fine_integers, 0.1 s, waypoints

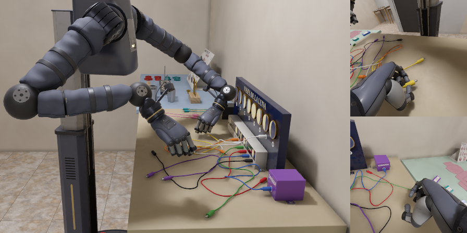R 335 -329 138, 22 26 -94, 77 -64 0, 10, tips 17 29 107, 18 65 107, 7 43 74, -10 40 66, -21 39 59. L 386 214 15, -28 20 -94, 51 86 3, 0, tips 17 -35 106, 19 -57 108, 7 -44 68, -10 -40 60, -21 -40 54. Base. Camera 375 -1307 558, -6 95 -30, 100 8 2
33542,-32918,13837,-26801,-12499,-4758,992,1720,2923,10658,1754,6484,10749,667,4345,7382,-969,4036,6615,-2097,3929,5915,38649,21415,1526,-7359,-27114,-1732,0,1742,-3526,10585,1868,-5653,10807,671,-4362,6787,-971,-4026,5975,-2132,-3995,5424,0,0,0

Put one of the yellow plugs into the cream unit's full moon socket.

33479,-32980,13869,-26806,-12499,-4756,1063,1655,2933,10660,1757,6458,10738,665,4312,7347,-972,4040,6632,-2145,3925,5848,38612,21388,1689,-4955,-27614,-1457,11,2050,-5519,9286,2334,-3650,9308,669,-4360,6576,-977,-4034,5847,-2126,-4086,5291,1,0,-8
